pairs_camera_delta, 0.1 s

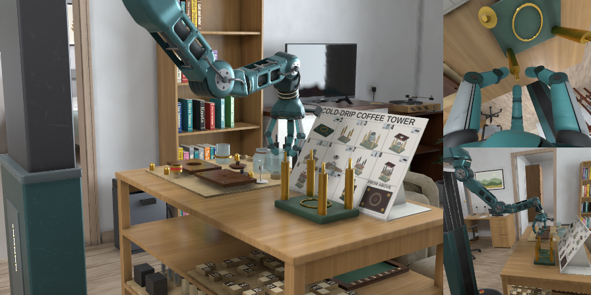R 181 10 1548, -7 100 -2, -33 -4 -94, 34, tips 0 -26 152, 22 13 152, -22 13 152. Base. Camera 1273, -1 -98 -18

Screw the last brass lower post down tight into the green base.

position x=+0 y=+35 z=+6 rotation rx=+0.0 ry=-0.5 rz=-0.2 grip=-1 thumb thumb_x=+0 thumb_y=+0 thumb_z=+0 index index_x=-1 index_y=+0 index_z=+0 middle middle_x=+0 middle_y=+0 middle_z=+0 | base forward=+0 left=+0 turn_left=+0.0
